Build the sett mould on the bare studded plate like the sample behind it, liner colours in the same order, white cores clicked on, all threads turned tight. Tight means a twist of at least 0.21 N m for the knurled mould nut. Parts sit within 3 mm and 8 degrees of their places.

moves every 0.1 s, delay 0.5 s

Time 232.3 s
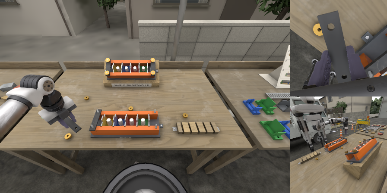C544 R419616324500600500562501579027e411565234 E500545

R555499506500514499500
R555499506500514500500
R555499506500514500500
R555499506500514499500
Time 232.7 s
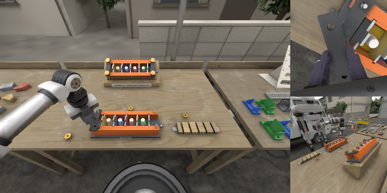C544 R443615327499600500577501563027e410565242 E500545

R554499506500514499500
R554499506500514500500e512497549
R555500506500514500500
R555500506500514499500
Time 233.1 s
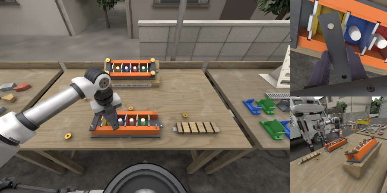C544 R467615329499600499589501546027e411562258 E500545

R554499506500514499500
R552499506500514500500
R548500505500512500500
R537504504500510499500
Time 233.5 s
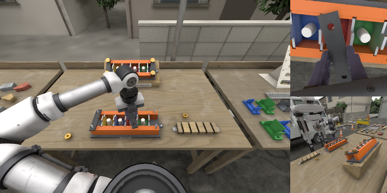C544 R491614331499600499597501526027e417560279 E500545

R525508502500508499500
R513506501
hold
hold
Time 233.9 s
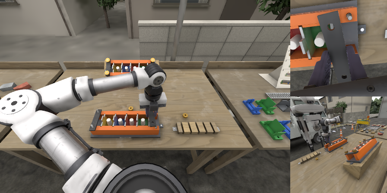C544 R513615333499600499600501506027e429557300 E500545

hold
hold
hold
R498500500
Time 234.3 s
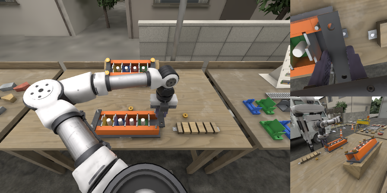C544 R521617334500600499600500499027e434558306 E500545

R496500500
R496500500
R496500500
R496500500
R496500500
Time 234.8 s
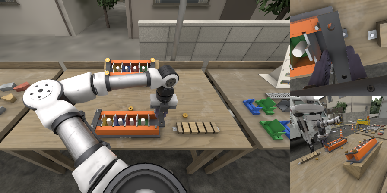C544 R520617334500600499600500499027e434558306 E500545

R496500500
R496500500
R496500500
R496500500
